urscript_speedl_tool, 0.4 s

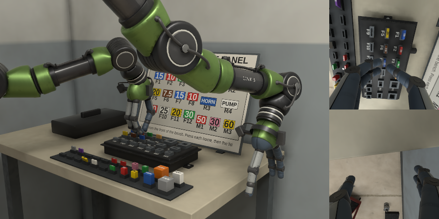R 239 371 844, 0 100 0, 66 0 75, 126, tips 0 -75 146, 12 74 147, -12 74 147. L -74 291 1062, 0 100 0, 64 0 77, 11, tips 0 14 145, 12 -13 147, -12 -13 147. Base. Camera 376, 0 22 98, 100 1 0

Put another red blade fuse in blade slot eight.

speedl(in_tool([0.000, 0.000, 0.000, 0.00, 0.00, 0.00]), a=5) # right
rq_move(0) # right
set_thumb([0.000, 0.000, 0.000]) # right
set_index([0.000, 0.000, 0.000]) # right
set_middle([0.000, 0.000, 0.000]) # right
speedl(in_tool([-0.008, -0.069, -0.002, 0.03, -0.02, -0.20]), a=5) # left
rq_move(234) # left
set_thumb([0.000, 0.000, 0.000]) # left
set_index([0.000, 0.000, 0.000]) # left
set_middle([0.000, 0.000, 0.000]) # left
set_base([0.000, 0.000, 0.000])
